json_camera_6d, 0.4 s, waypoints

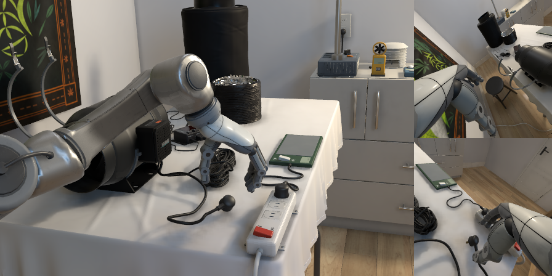R 40 77 931, -11 86 50, 99 8 9, 69, tips 12 8 134, 25 93 135, 7 93 135, -11 94 132. L -583 -252 1017, 5 95 31, -33 30 -89, 104, tips 9 10 133, 25 -112 135, 6 -113 135, -11 -113 131. Camera 1184, -5 -95 -31
{"right": {"position": [0.040, 0.077, 0.931], "rotation": [-0.042, -0.512, 0.858, 0.993, 0.076, 0.094], "gripper": 0.069, "thumb": [0.012, 0.008, 0.134], "index": [0.025, 0.093, 0.135], "middle": [0.007, 0.093, 0.135], "ring": [-0.011, 0.094, 0.132]}, "left": {"position": [-0.583, -0.252, 1.017], "rotation": [0.942, 0.061, -0.330, -0.332, 0.303, -0.893], "gripper": 0.104, "thumb": [0.009, 0.010, 0.133], "index": [0.025, -0.112, 0.135], "middle": [0.006, -0.113, 0.135], "ring": [-0.011, -0.113, 0.131]}}

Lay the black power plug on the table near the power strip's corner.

{"right": {"position": [0.025, 0.021, 0.898], "rotation": [-0.035, -0.511, 0.859, 0.993, 0.077, 0.087], "gripper": 0.069, "thumb": [0.011, 0.007, 0.134], "index": [0.025, 0.093, 0.135], "middle": [0.007, 0.093, 0.135], "ring": [-0.011, 0.094, 0.132]}, "left": {"position": [-0.584, -0.252, 1.018], "rotation": [0.942, 0.061, -0.330, -0.333, 0.303, -0.893], "gripper": 0.104, "thumb": [0.009, 0.010, 0.133], "index": [0.025, -0.112, 0.135], "middle": [0.006, -0.113, 0.135], "ring": [-0.011, -0.113, 0.131]}}
